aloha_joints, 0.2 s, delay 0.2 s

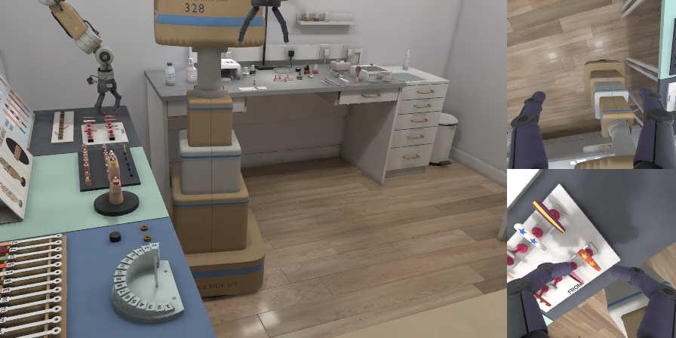R joints -3 84 -76 129 -17 -44 -48, 44 -405 823, -2 -1 -100, -85 53 2, 48, tips 0 -33 131, 0 31 130. L joints 125 11 -104 90 -84 33 -103, 386 135 1186, 0 0 -100, 0 -100 0, 126, tips 0 75 146, 0 -74 147. Torso joints 612. Base. Camera 1801 -176 1412, -88 19 -43, 18 98 5
[2.175, 0.198, -1.812, 1.578, -1.462, 0.583, -1.803, 1.00, 0.000, 0.075, 0.146, 0.000, -0.074, 0.147, -0.056, 1.470, -1.323, 2.248, -0.292, -0.769, -0.833, 0.38, 0.000, -0.033, 0.131, 0.000, 0.031, 0.130, 0.612, 0.000, 0.000, 0.000]

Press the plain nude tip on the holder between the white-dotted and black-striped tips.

[2.175, 0.198, -1.812, 1.578, -1.461, 0.583, -1.804, 1.00, 0.000, 0.075, 0.146, 0.000, -0.074, 0.147, -0.101, 1.475, -1.318, 2.235, -0.204, -0.755, -0.200, 0.38, 0.000, -0.033, 0.130, 0.000, 0.032, 0.130, 0.612, 0.000, 0.000, 0.000]
